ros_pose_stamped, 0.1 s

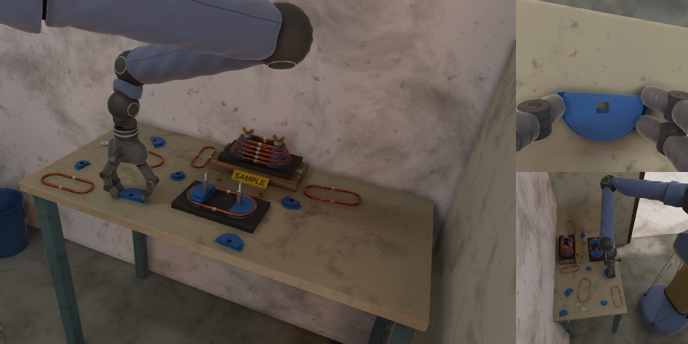R 528 -334 25, 1 0 -100, 22 98 0, 69, tips 0 -46 176, 15 46 178, -15 45 178. Base. Camera -435 -689 702, 86 0 -51, 5 -99 9
pose: {position: {x: 0.5279, y: -0.3344, z: 0.0248}, orientation: {x: 0.111, y: 0.994, z: 0.001, w: 0.006}}
gripper: {position: 0.0687}
thumb: {thumb_x: 0.0000, thumb_y: -0.0459, thumb_z: 0.1763}
index: {index_x: 0.0152, index_y: 0.0459, index_z: 0.1780}
middle: {middle_x: -0.0152, middle_y: 0.0446, middle_z: 0.1782}
base: {forward: 0.0000, left: 0.0000, turn_left: 0.000}

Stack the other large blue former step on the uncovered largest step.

pose: {position: {x: 0.5277, y: -0.3381, z: 0.0512}, orientation: {x: 0.132, y: 0.991, z: 0.002, w: 0.005}}
gripper: {position: 0.0536}
thumb: {thumb_x: 0.0000, thumb_y: -0.0324, thumb_z: 0.1746}
index: {index_x: 0.0152, index_y: 0.0340, index_z: 0.1769}
middle: {middle_x: -0.0152, middle_y: 0.0325, middle_z: 0.1761}
